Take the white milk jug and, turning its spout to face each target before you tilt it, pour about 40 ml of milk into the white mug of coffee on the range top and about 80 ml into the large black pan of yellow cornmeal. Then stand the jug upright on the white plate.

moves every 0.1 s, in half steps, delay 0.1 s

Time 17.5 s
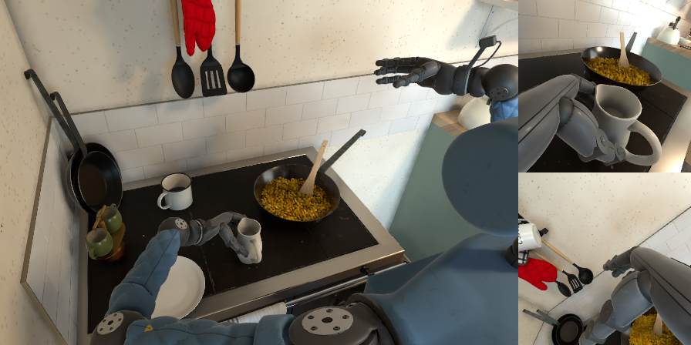C538 R579577444402520495497509600096t517487622i529606624m506607625r482607621e669632416 L499682409574567491488500401080t518502624i528406625m506404625r483408621e453635316

Lm500499500
Li500499500
L499500502t500502500i500496500m500498500r500496500
L494492504t500507498i501492499m500492500r499493500
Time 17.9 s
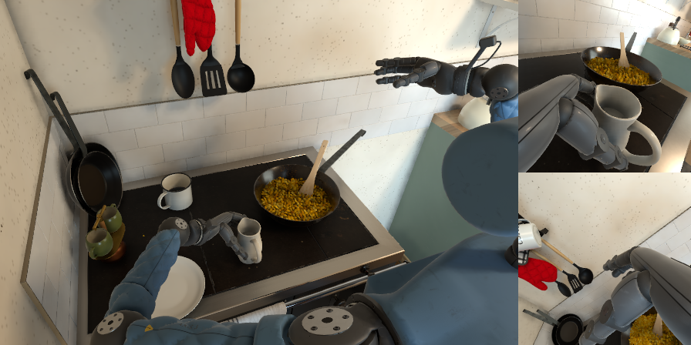C538 R579577444402520495497509600096t517487622i529606624m506607625r482607621e669632416 L499682409574567491488500401088t517506624i528402625m506401625r483401621e453635316

L489480506
L483470504500496500500r500495500
L481464503501490498500
L485466500501478498500
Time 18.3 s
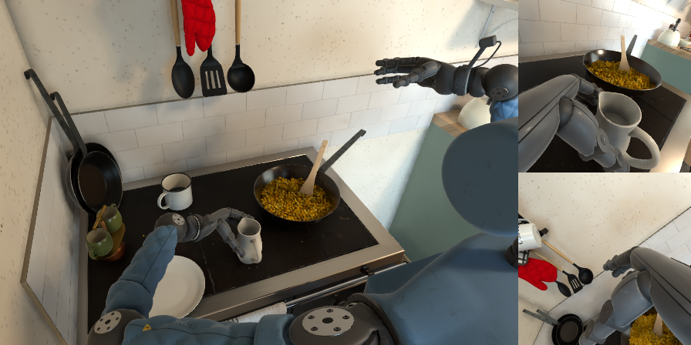C538 R579577444402520495497509600096t517487622i529606624m506607625r482607621e669632416 L496677410574566493490500400096t517512622i529395624m506393625r482394621e451632314

L490474498501468498500
L493482497503464499500
L493484497503464499500
L494486498501468498500e487456469
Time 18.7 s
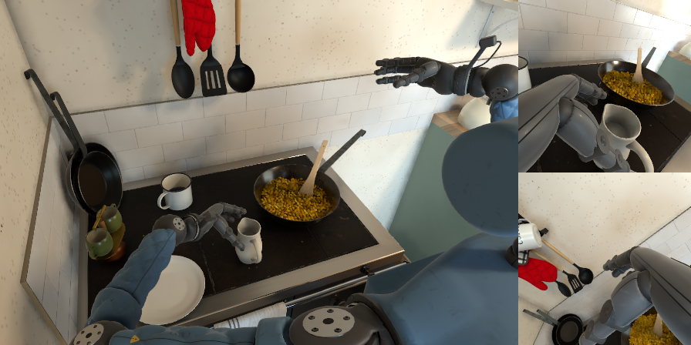C538 R579577443402520495497509600096t517487622i529606624m506607625r482607621e669632416 L494671409574566512514501401096t517513622i529395624m506393625r482393621e448626305

L497490497501472498500e488454476
L497490497501474498500e493468475
L499492497501478498500
L499492497501480498500
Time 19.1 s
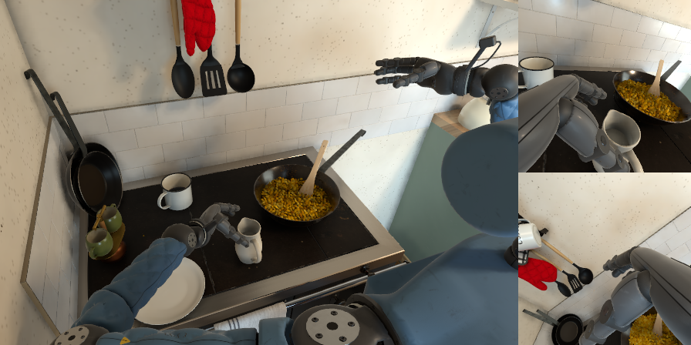C538 R579577444402520495497509600096t517487622i529606624m506607625r482607621e669632416 L493668409571565528535502406096t517513622i529395624m506393625r482393621e447620301

L499494497501480498500
L499494497500476500500e504526469
L499492497500470500500
L497490497501464498500
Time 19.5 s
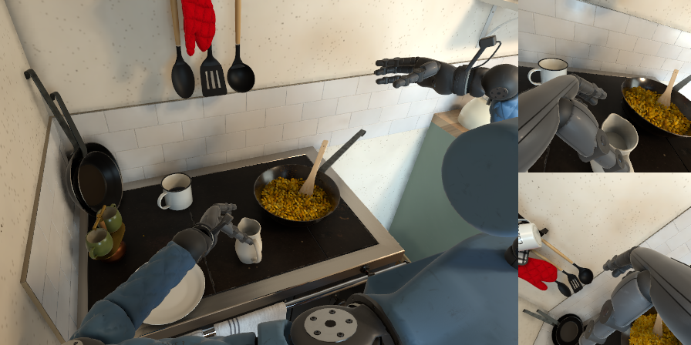C538 R579577444402520495497509600096t517487622i529606624m506607625r482607621e669632416 L494666408565564540550502414096t517513622i529395624m506393625r482393621e448624296

L500486496503464497500
L500486494503464499500
L502488494503462499500
L504490495503462499500
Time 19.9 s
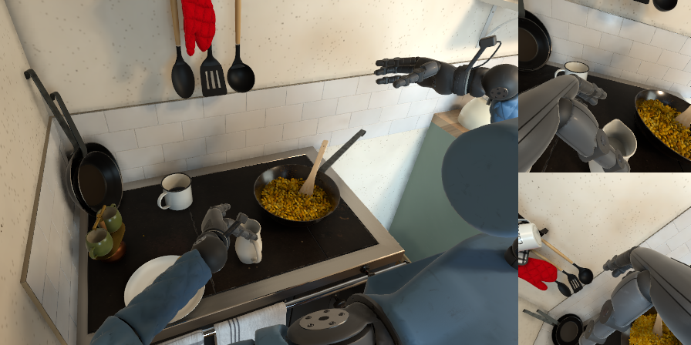C538 R579577443402520495497509600096t517487622i529606624m506607625r482607621e669632416 L493663406552563557572503431096t517513622i529395624m506393625r482393621e449629295

L505492493503464499500
L506492492503464499500
L509494489501464498500
L509496489501464498500
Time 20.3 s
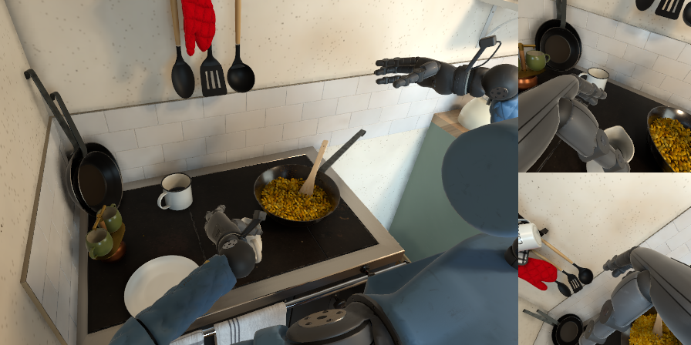C538 R579577444402520495497509600096t517487622i529606624m506607625r482607621e669632416 L494661405535561571589503454096t517513622i529395624m506393625r482393621e451637300

L511500489501464498500
L513502490501464498500
L513504490501464498500
L513508490503464499500
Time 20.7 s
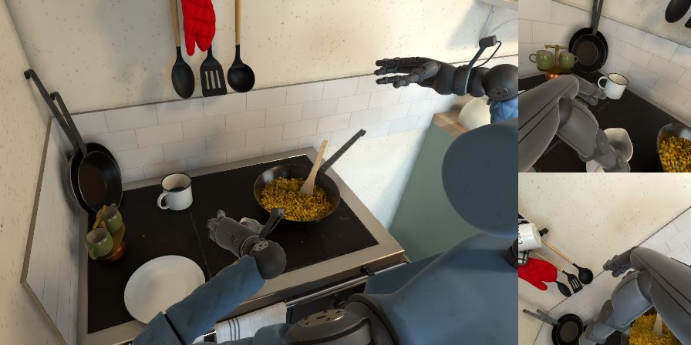C538 R579577444402520495497509600096t517487622i529606624m506607625r482607621e669632416 L496660402515559579598502480096t517513622i529395624m506393625r482393621e458649310

L515510491502464501500
L514510493500468500500e556558543
L514508497501476498500e572574519
L512508498501478498500e601598492
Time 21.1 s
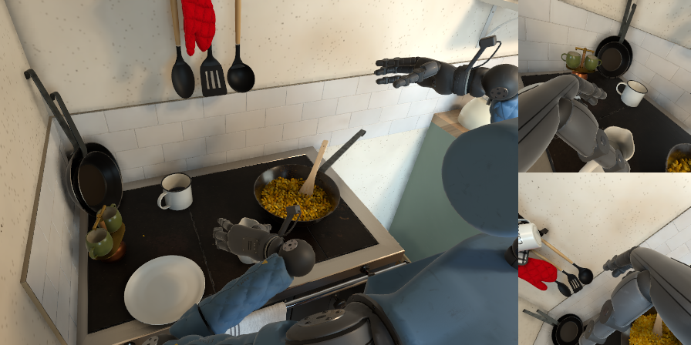C538 R579577444402520495497509600096t517487622i529606624m506607625r482607621e669632416 L498661400495558581600501505096t517513622i529395624m506393625r482393621e471662319

L507510494500478500500e615596483
L508514492500472500500e624582484
L511516494502470501500e622564492
L513516495502474501500e595542496
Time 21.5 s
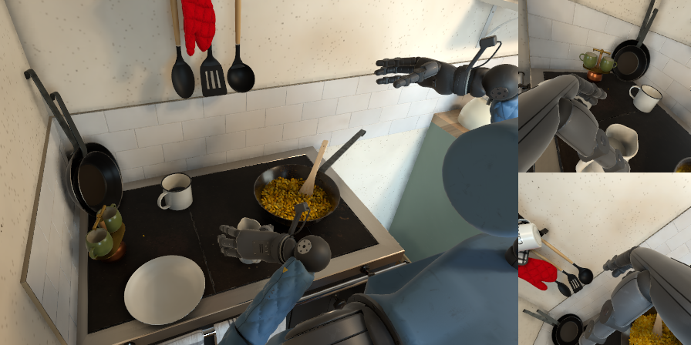C538 R579577444402520495497509600096t517487622i529606624m506607625r482607621e669632416 L500663398480558579597500524096t517513622i529395624m506393625r482393621e497680316

L509514495502480501500e564524498
L503508499500488500500e533510499
hold
L499502502
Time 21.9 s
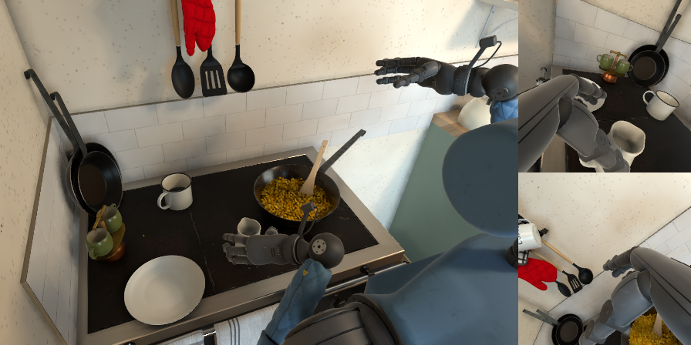C538 R579577444402520495497509600096t517487622i529606624m506607625r482607621e669632416 L501665396470558576593500536096t517513622i529395624m506393625r482393621e506683317

hold
hold
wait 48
L498504504502500501500
L497518512510500502500e512508477
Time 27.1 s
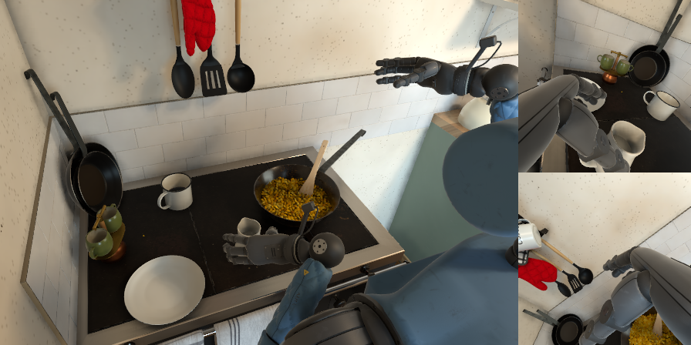C538 R579577444402520495497509600096t517487622i529606624m506607625r482607621e669632416 L501665396470558576593500536096t517513622i529395624m506393625r482393621e506683317

L499532519516500504500e521514459
L500542520523502507500e514512452
L500548520530502510500e510510446
L500550520531502513500e515508448
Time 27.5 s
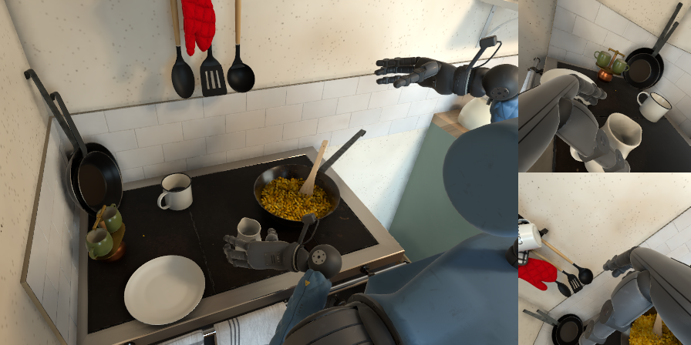C538 R579577444402520495497509600096t517487622i529606624m506607625r482607621e669632416 L501673401468542585593500535096t517513622i529395624m506393625r482393621e509686307

L502550520531502513500
L500550522527502509500
L498546521519502506500
L497534518
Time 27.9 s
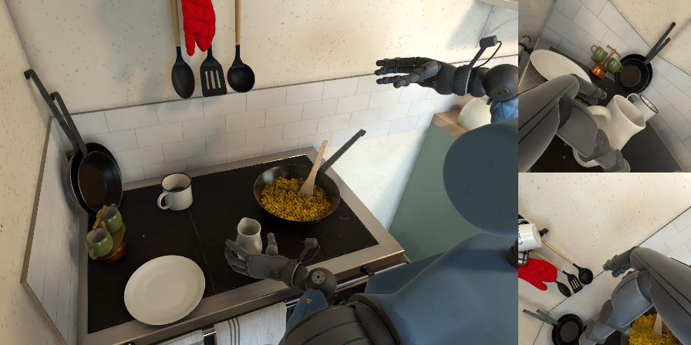C538 R579577444402520495497509600096t517487622i529606624m506607625r482607621e669632416 L501682405467521592594500534096t517513622i529395624m506393625r482393621e510686303

L496522516502500501500
L496512509
hold
hold
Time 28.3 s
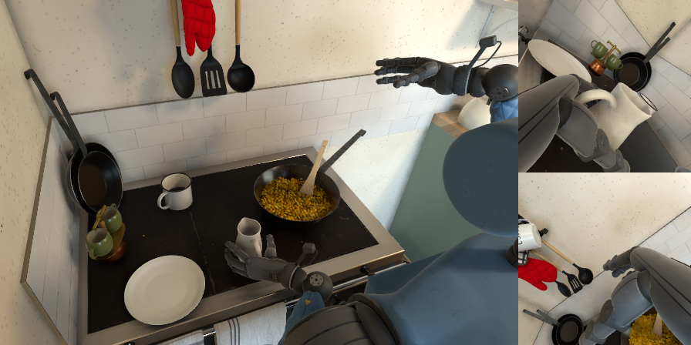C538 R579577444402520495497509600096t517487622i529606624m506607625r482607621e669632416 L501685407466520592594500534096t517513622i529395624m506393625r482393621e511686304

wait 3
Lt500495501i500501500m500501499r500501500
Lt500487502i499507501m500507500r501507500
Lt500482502i499511501m500512500r501512500
Lt500485501i499509499m500512500r501511500
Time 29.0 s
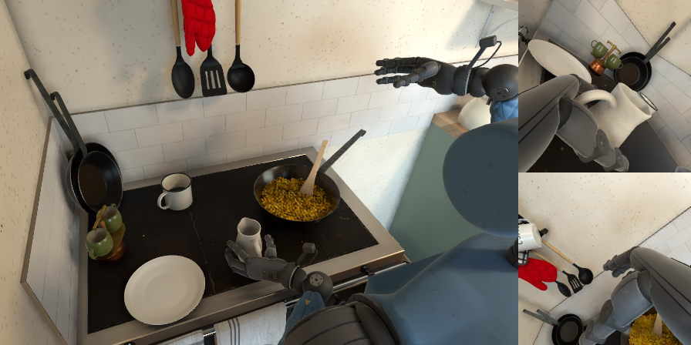C538 R579577444402520495497509600096t517487622i529606624m506607625r482607621e669632416 L501685407466520592594500534084t517502624i528404626m506399625r483400621e511686304

Lt500488500m500512500r501511500
Lt500489500i500505499m500512500r501511500
Lt500500499i499510500m500512500r501511500
Lt500501500i499512500m500499500r501511500
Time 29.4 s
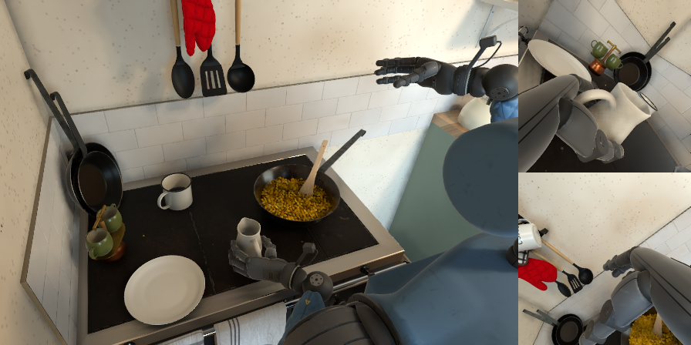C538 R579577444402520495497509600096t517487622i529606624m506607625r482607621e669632416 L501685407466520592594500534067t517494624i527412625m506409625r484413621e511686304

Lt500498500i500502500m500500499r500499500
Lt501480500i500502500m500502500r500501500
Lt502465496i499509499m500508499r500502499
Lt502460493i499516499m500511499r500505499
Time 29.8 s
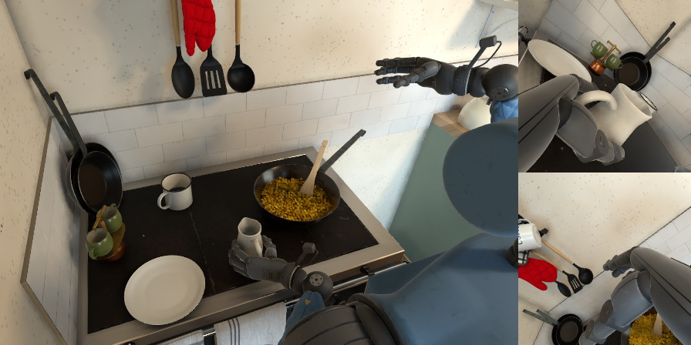C538 R579577444402520495497509600096t517487622i529606624m506607625r482607621e669632416 L501685407467520592594500534065t517493624i527414625m506409625r484414621e511686304

Li499518499m500512499
Lt502463493i499519499m500513499r500506500
Li499519498
hold
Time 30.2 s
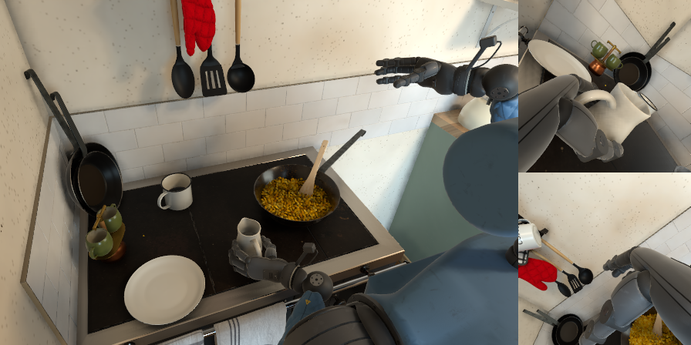C538 R579577444402520495497509600096t517487622i529606624m506607625r482607621e669632416 L501685407466520592594500534064t517492624i527414625m506409625r484414621e511686304

hold
hold
hold
hold
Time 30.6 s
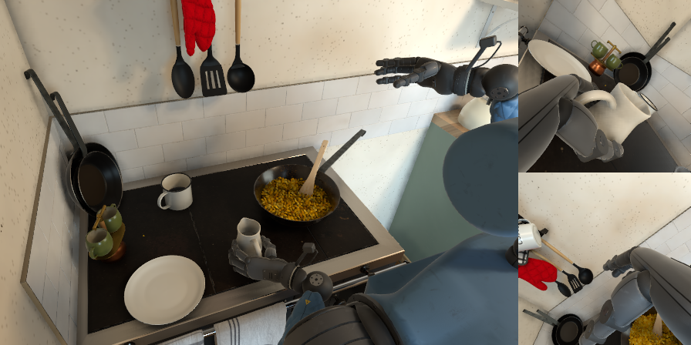C538 R579577444402520495497509600096t517487622i529606624m506607625r482607621e669632416 L501685407466520592594500534064t517492624i527414625m506410625r484414621e511686304

hold
hold
hold
hold
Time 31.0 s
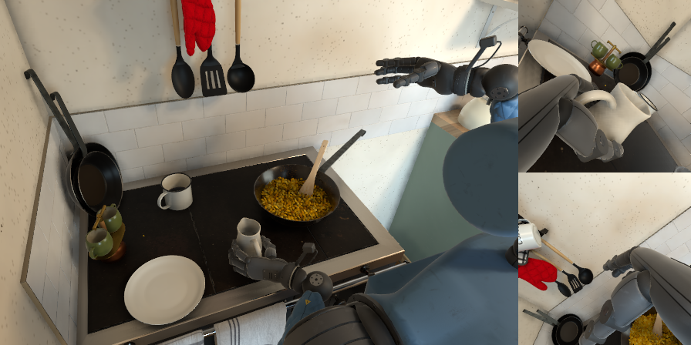C538 R579577444402520495497509600096t517487622i529606624m506607625r482607621e669632416 L501685407466520592594500534064t517492624i527414625m506410625r484414621e511686304

hold
hold
hold
hold
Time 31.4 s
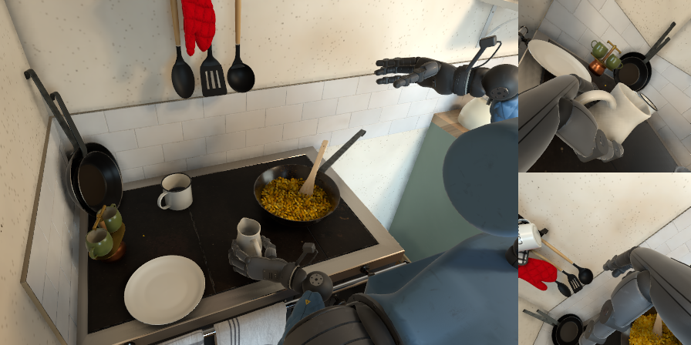C538 R579577444402520495497509600096t517487622i529606624m506607625r482607621e669632416 L501685407466520592594500534064t517492624i527414625m506410625r484414621e511686304

hold
hold
hold
hold
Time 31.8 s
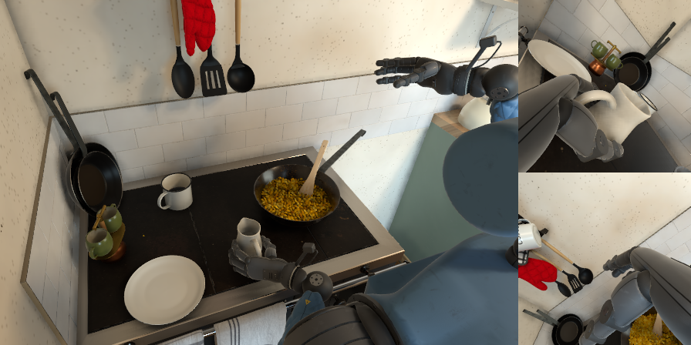C538 R579577444402520495497509600096t517487622i529606624m506607625r482607621e669632416 L501685407466520592594500534064t517492624i527414625m506410625r484414621e511686304

hold
hold
hold
hold
hold
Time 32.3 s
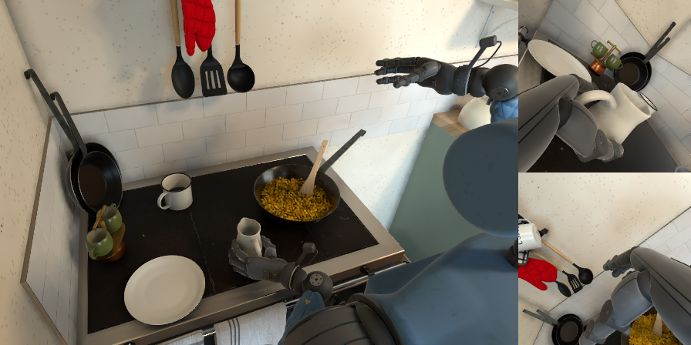C538 R579577444402520495497509600096t517487622i529606624m506607625r482607621e669632416 L501685407466520592594500534064t517492624i527414625m506410625r484414621e511686304

hold
hold
hold
hold
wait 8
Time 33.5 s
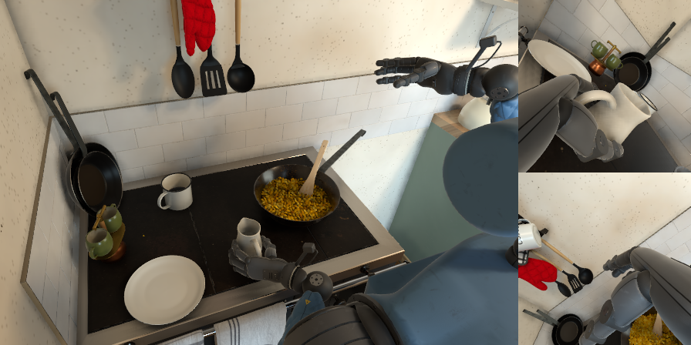C538 R579577444402520495497509600096t517487622i529606624m506607625r482607621e669632416 L501685407466520592594500534064t517492624i527414625m506410625r484414621e511686304

hold
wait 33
L492484503
L482464508
L459450515503504499500
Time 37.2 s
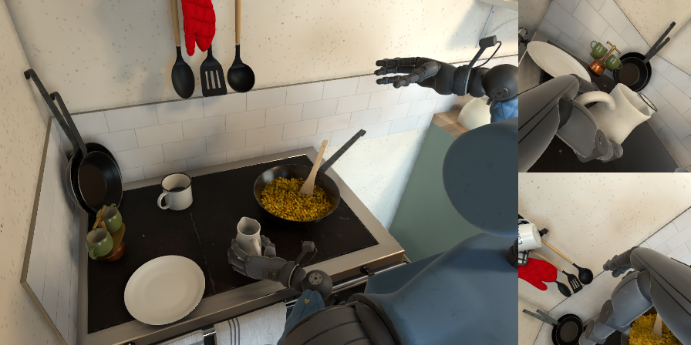C538 R579577444402520495497509600096t517487622i529606624m506607625r482607621e669632416 L499682408466521592594500534064t515492624i527414625m506410625r484413621e510686305

L440448520502510501500e442486500
L424452522500516500500e423478492
L414462525500520500500e417470485
L409472527500522500500e415464480
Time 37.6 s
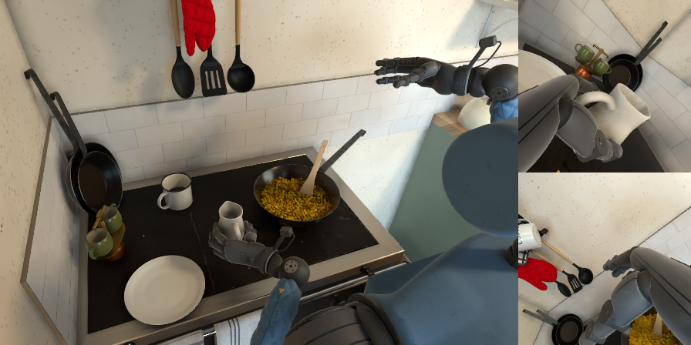C538 R579577444402520495497509600096t517487622i529606624m506607625r482607621e669632416 L484672413477521595597500524064t515492624i527415625m506410625r484413621e495682304

L407478531500524500500e414456477
L406482532500524500500
L406486532500524500500e443462481
L407492535500522500500
